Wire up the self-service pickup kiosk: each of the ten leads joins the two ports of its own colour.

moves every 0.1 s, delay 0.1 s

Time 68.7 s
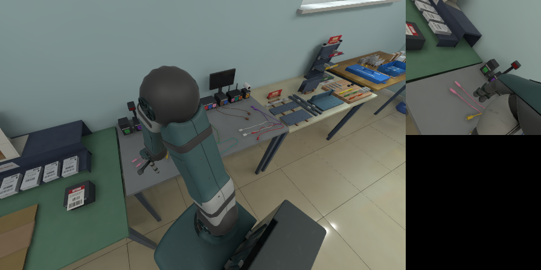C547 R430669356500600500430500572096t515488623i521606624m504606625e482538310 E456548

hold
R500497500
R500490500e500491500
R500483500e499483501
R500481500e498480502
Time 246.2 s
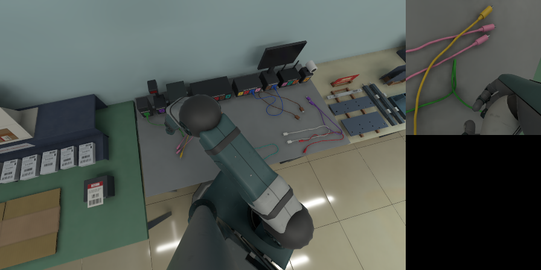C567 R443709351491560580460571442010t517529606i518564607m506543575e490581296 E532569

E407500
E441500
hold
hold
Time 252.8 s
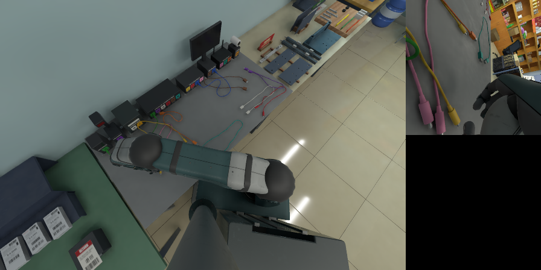C567 R435718284511591461596500528013t517528606i518567608m506543575e460601281 E509569

hold
R500502500
R500504501499499500500
R500506501498499499500
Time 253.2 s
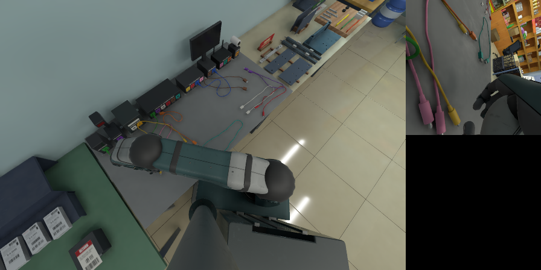C567 R436718284511591461596500528013t517528606i518567608m506543575e460601281 E509569

R500507501498499499500
R500510501498499500500
R501512501498499500500
R500512501
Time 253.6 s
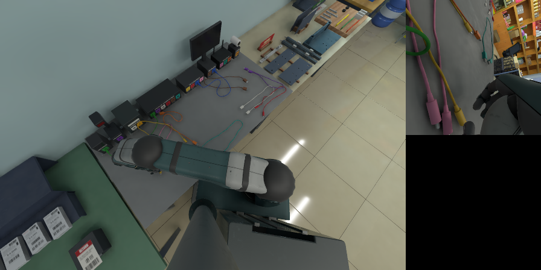C567 R436722284513590459596500530013t517528606i518567608m506543575e459605281 E509569

R500511500
R500510500
R501509500
hold
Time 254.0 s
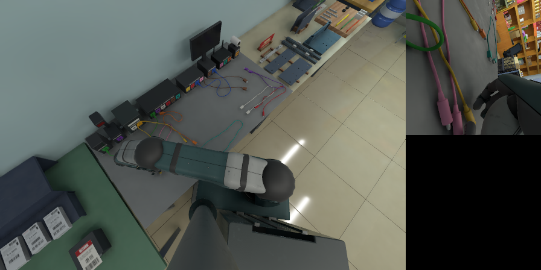C567 R435726285513590458595500530012t516528606i518567608m506543575e459610282 E509569

R500503500
Rt501505500i500495500
hold
Rt501504500
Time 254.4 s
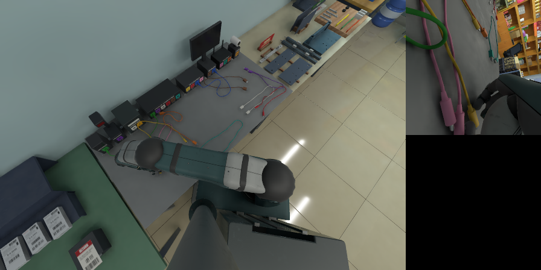C567 R436727285513590458595500530010t516530606i518565607m506543575e459611282 E509569

Rt501502500i500496501
Ri501496501
Rt500501500i500496501
R499501500t500502500i500495500
